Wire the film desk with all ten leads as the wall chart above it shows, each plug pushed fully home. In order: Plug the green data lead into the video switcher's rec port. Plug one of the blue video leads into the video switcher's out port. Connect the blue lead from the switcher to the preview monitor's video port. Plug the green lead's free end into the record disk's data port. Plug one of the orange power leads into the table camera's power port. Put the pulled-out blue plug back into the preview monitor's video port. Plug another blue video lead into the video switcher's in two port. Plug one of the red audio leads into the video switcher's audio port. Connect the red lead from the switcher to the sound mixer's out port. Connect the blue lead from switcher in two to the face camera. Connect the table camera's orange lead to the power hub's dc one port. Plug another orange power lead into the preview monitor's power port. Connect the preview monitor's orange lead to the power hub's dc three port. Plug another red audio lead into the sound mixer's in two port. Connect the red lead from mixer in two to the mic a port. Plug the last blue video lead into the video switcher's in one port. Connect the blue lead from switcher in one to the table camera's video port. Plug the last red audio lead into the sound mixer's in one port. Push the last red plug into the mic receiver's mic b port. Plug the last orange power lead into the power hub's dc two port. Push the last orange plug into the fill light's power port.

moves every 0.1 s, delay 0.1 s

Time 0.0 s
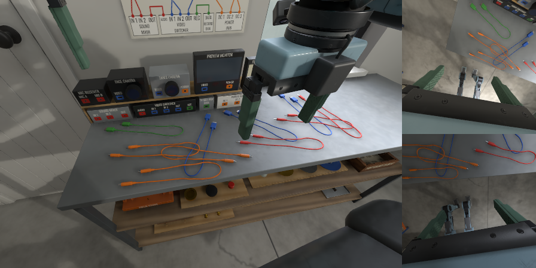C546 R534545299500600501594500533110e608510301 L443524307500600500594500533110e402496248 E481546

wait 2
L502500500500499499500
L504501500501498497500
L507501501501498494500
L510501501501497492500
L513501501501495490500e495502497
L516500500501494487500e493502495
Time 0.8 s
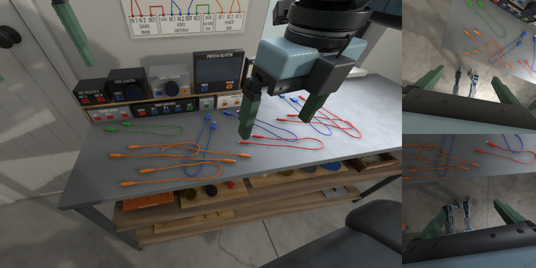C546 R534545299500600501595500533110e608510301 L447525307510600502592490537110e400497247 E481546

L518498499501493485500e491504495
L521496499500491483500e491505496
L523494499499489481500e490506495
L525491499498488479500e489508495
L526486498496487476500e488508494
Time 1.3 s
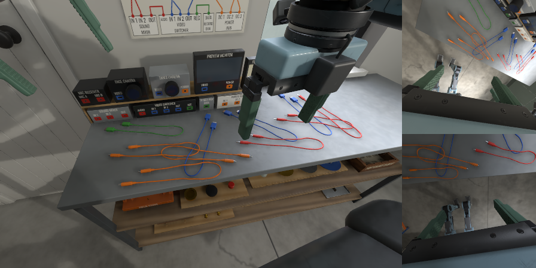C546 R534545299500600501595500533110e608510301 L460522307543590506575461554110e395500245 E481546

L525481498494486474500e487508492
L524476498493485472500e486509491
L522472498490484470500e485512491
L519467498487483469500e485512490
L514462499485483468500e485512489
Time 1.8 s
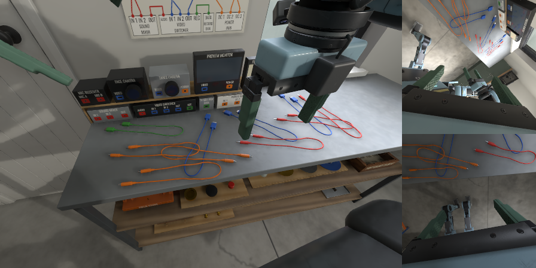C546 R534545299500600501595500533110e608510301 L472508306580559513528444578110e388505240 E481546

L509458500482483466500e485512488
L502455502479483465500e485513488
L494453504477483463500e485513487
L486454506475484462500e485513485
L479457509472486462500
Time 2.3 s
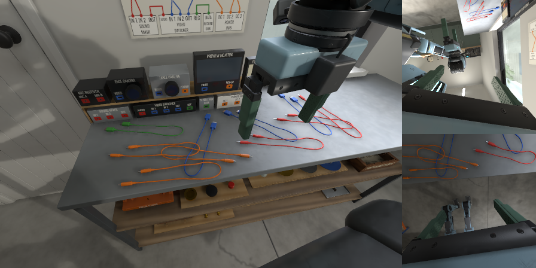C546 R534545299500600501595500533110e608510301 L472484307595506529473482594110e380511233 E481546

L471460511471487461500
L464466513470488460500
L458473514469489460500
L453481515468490460500
L450489515468490459500
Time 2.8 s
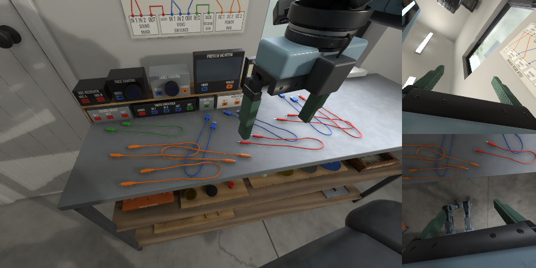C546 R534545299500600501595500533110e608510301 L451468314574466558469559574110e373518224 E481546

L448500515469491459500
L447509514469491460500
L447518512470491460500
L450526507471491461500
L453534504472491463500
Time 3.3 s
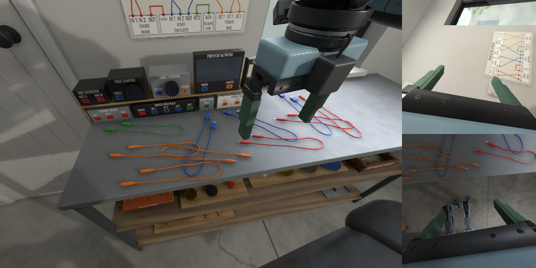C546 R534545299500600501595500533110e608510301 L426473321537466586517594530110e368525213 E481546

L457539500472490464500
L462544495473489465500
L467547490475489467500
L471548487476488470500
L475549483477488472500
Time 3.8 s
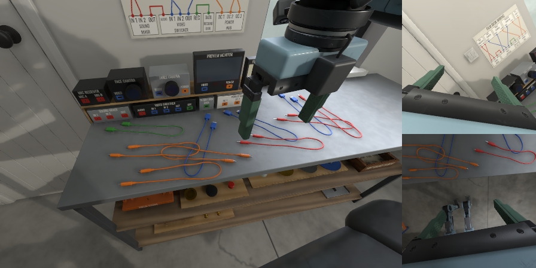C546 R534545299500600501595500533110e608510301 L405496318506499600572569496110e365529203 E481546

L480548479478488474500
L484545477479487477500
L487543475480487479500
L490540474482488481500
L492536473483489484500
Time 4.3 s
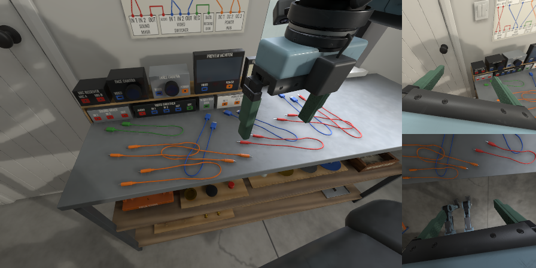C546 R534545299500600501595500533110e608510301 L395523304491542591597524499110e364532194 E481546

L494532474484490486500
L496528475486490488500
L497523477488491491500
L498519480490493493500
L499516483491494494500
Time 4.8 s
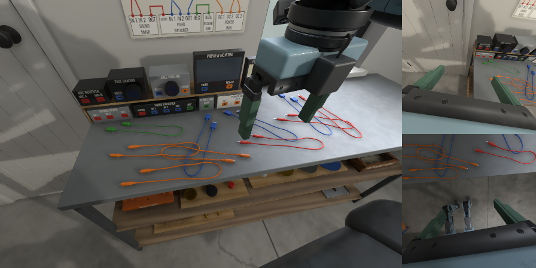C546 R534545299500600501595500533110e608510301 L393537291488564576599505512110e364533188 E481546

L499512487493495495500
L499508491495497496500
L500505494497498498500
hold
hold
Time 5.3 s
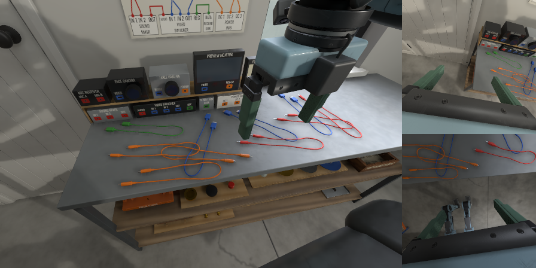C546 R534545299500600501595500533110e608510301 L392541286487571570598500518110e365533187 E481546

hold
hold
R499500499
R498500498499502501500
R497501496497504503500
R496501495495505504500
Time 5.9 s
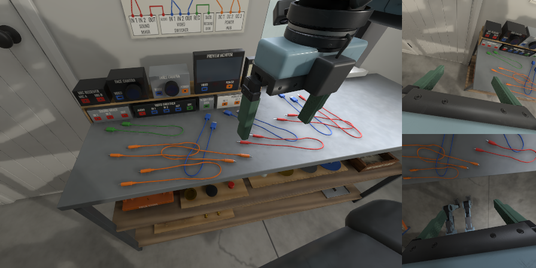C546 R533545298497600498596504529110e608510301 L392541286487571570598500518110e365533187 E481546

R494501493494507505500 L500500500
R492500491493509506500
R491499489492511507500
R490498488490512508500
R489497486488514508500
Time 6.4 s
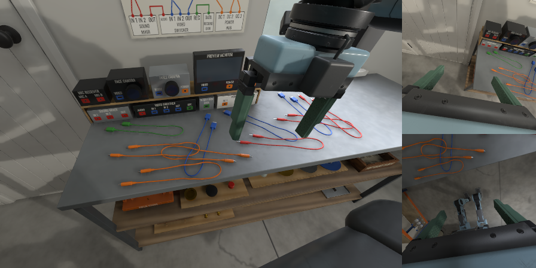C546 R528544293483597484598519508110e611513300 L392541286487571570598500518110e365533187 E481546

R488495485486515508500e506510500
R487493485484517509500e508514500
R486491485482519509500e509512498
R486487484480520508500e509510497
R486483484477521508500e508512497
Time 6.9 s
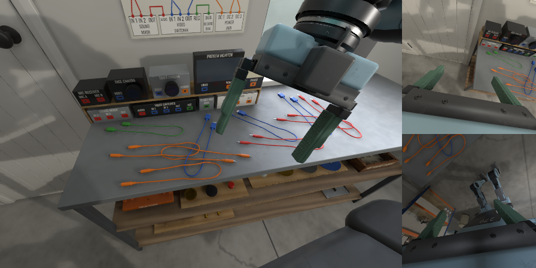C546 R521540285462586466591529471110e615518299 L392541287487571570598500518110e364533187 E481546

R485481486474522507500e510514497
R486478489472523506500e511512495 L500500500
R487473491470523505500e512511494
R488469494467524505500e513514493
R489467497464523504500e513515493
